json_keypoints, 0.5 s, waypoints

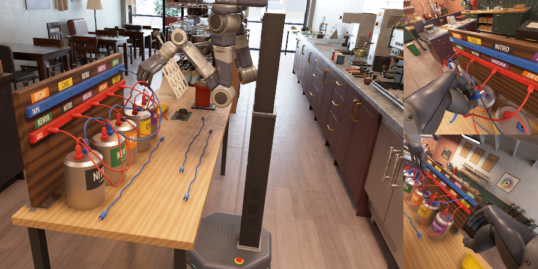R 294 -270 395, 37 31 -88, 78 41 47, 26, tips 15 26 124, 21 67 125, 4 67 125, -13 68 121, -27 70 109. L 416 231 385, 39 -25 -89, -48 -88 3, 11, tips 16 -32 125, 21 -59 127, 3 -57 127, -13 -51 122, -28 -50 109. Base. Camera -80 1625 734, 15 -92 -37, -98 -18 4
{"right": {"points": [250.3, -307.1, 500.6, 276.2, -279.7, 384.4, 312.3, -260.8, 406.0], "thumb": [14.8, 26.2, 124.3], "index": [20.8, 67.4, 125.3], "middle": [4.0, 67.3, 125.3], "ring": [-12.6, 68.2, 121.4], "little": [-27.4, 69.6, 108.9]}, "left": {"points": [369.3, 260.7, 491.4, 409.1, 217.7, 385.5, 423.8, 244.9, 384.5], "thumb": [16.1, -32.5, 125.2], "index": [20.9, -59.5, 126.7], "middle": [3.5, -57.3, 126.6], "ring": [-12.6, -51.3, 122.5], "little": [-27.7, -50.1, 109.0]}, "base": [0.0, 0.0, 0.000]}

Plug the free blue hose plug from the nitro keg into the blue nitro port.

{"right": {"points": [250.7, -307.3, 500.4, 276.6, -279.8, 384.1, 312.7, -260.9, 405.8], "thumb": [15.3, 25.8, 124.5], "index": [21.0, 67.8, 125.6], "middle": [4.0, 67.7, 125.3], "ring": [-12.7, 68.4, 121.1], "little": [-28.2, 69.3, 109.6]}, "left": {"points": [447.4, 278.2, 517.4, 502.8, 249.3, 414.4, 505.7, 269.1, 412.4], "thumb": [17.5, -59.6, 115.3], "index": [19.7, -43.6, 121.5], "middle": [3.9, -48.5, 122.6], "ring": [-12.4, -47.0, 119.9], "little": [-27.3, -51.0, 109.3]}}
